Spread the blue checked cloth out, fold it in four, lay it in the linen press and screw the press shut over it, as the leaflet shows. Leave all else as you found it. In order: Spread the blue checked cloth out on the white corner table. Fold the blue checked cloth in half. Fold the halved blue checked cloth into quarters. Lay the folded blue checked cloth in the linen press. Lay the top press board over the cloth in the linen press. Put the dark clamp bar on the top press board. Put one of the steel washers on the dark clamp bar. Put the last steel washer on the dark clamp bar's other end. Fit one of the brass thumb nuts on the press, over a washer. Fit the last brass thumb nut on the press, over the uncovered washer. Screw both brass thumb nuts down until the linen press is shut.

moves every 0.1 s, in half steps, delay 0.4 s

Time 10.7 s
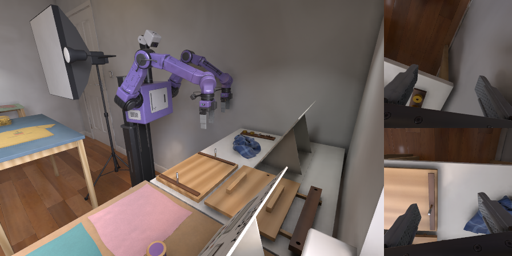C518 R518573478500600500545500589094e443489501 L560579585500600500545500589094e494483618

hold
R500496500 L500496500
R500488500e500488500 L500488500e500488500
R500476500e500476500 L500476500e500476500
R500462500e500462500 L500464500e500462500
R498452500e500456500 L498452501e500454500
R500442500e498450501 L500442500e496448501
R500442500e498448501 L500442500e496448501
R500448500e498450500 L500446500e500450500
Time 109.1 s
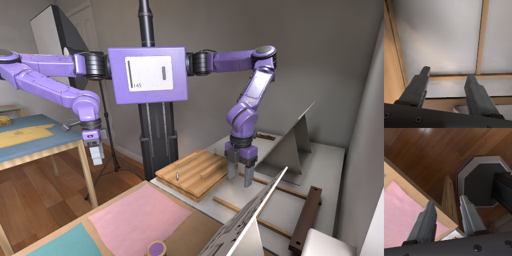C518 R404582406501600500473500596040e330494430 L543593382501600499563498423058e573496449

R399502464500510500500 L611514446498486500500
R424502474500508502500 L604514450497486497500
R450502484500506502500 L592512456497488497500
R475500492 L569510469499490498500
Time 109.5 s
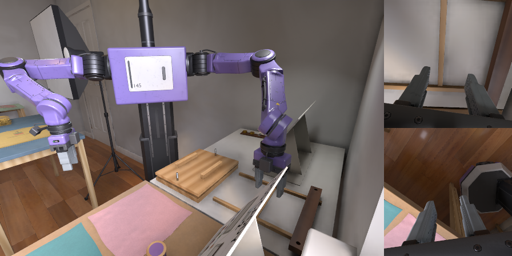C518 R382583398501600500481500598040e321499449 L564596372502600499570498429058e571500446

L544506479
L519504488
hold
hold
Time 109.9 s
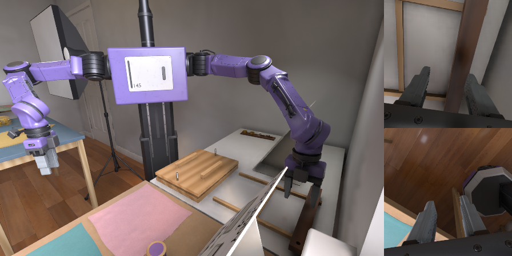C518 R371583395501600500485500599040e319501456 L582598364502600498576497435058e565507439

hold
L500514500
R500500500 L502532500
L502546500
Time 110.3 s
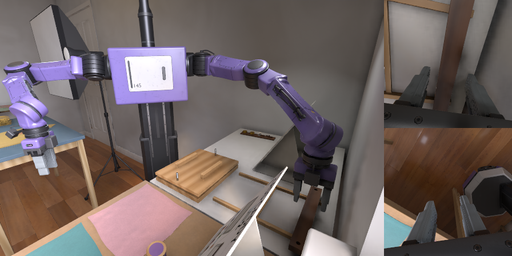C518 R370583395500600500485500599040e319501456 L584599362503600498576497435058e562509437

L502548500
L500538500
L502526500
hold
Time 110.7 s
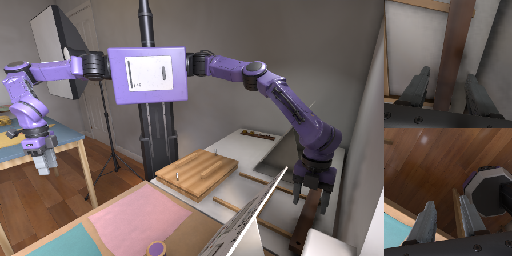C518 R370583395500600500485500599040e319501456 L585603362503600498576496435058e560512436

hold
hold
L500500500498500500466
hold
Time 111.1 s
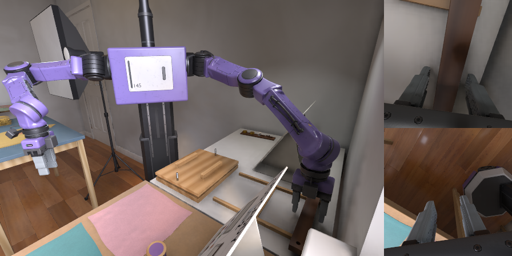C518 R370583395500600500485500599040e319501456 L585609362503600498576497435058e556517434

hold
hold
hold
hold
L500496500
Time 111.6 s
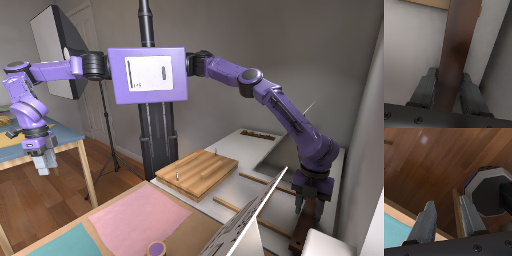C518 R370583395500600500485500599040e319501456 L585609362503600497576496435033e557517434

L495480503
L490460508e540464522
L479446518e555450537
L469440528
L449444544
L431452558
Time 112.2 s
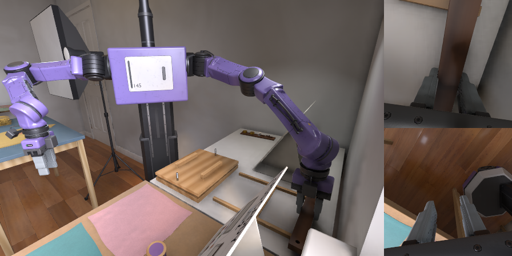C518 R370583394500600500485500599040e319501456 L584606363503600497576496435033e560513436

L416462569
L411468574
L408474577e530474550
L408480579e524484547
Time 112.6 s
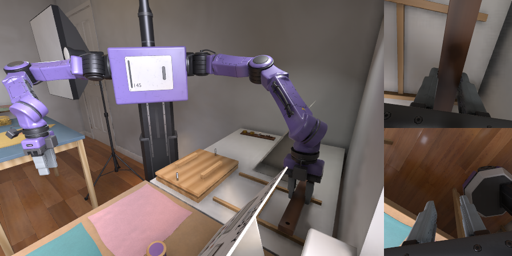C518 R371583395500600500485500599040e319501456 L576596370504600496576495436033e571502446

L408488579e519488541
L406494579e515494534
L406498579
L406500577
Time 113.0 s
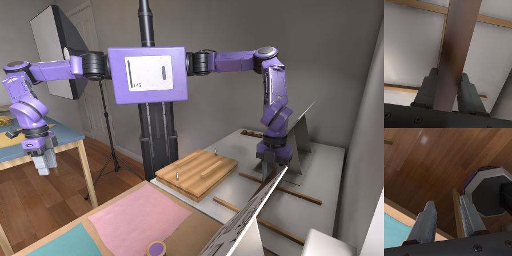C518 R370583395500600500485500599040e319501456 L559590384504600496576495436033e578496457

L408502577
L408502577
L408500579502500500500e497502493
L408500577e493506484
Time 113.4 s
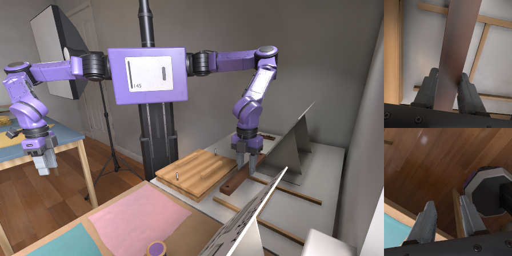C518 R370583395500600500485500599040e319502456 L542590398503600496576495436033e580495462

L411500574
L418500569
L433502558
L446504545
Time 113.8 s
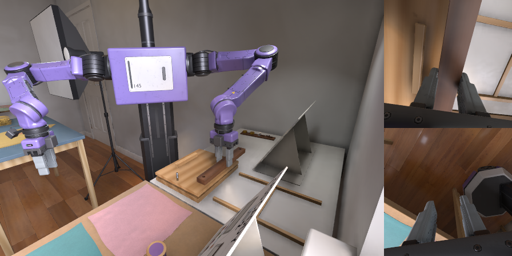C518 R370583395500600500485500599040e319501456 L525590413504600497576495436033e580495461

L457506535
L462506532
L469506528e488510479
L474506523e491512484
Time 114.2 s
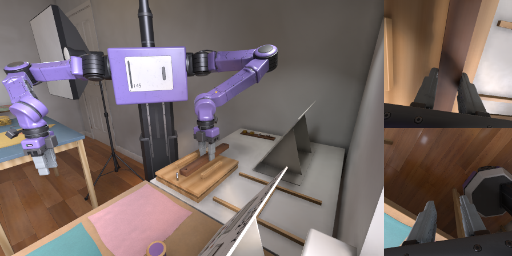C518 R370583395500600500485500599040e319501456 L511590424504600497576495436033e577495455

hold
L495502505
hold
hold
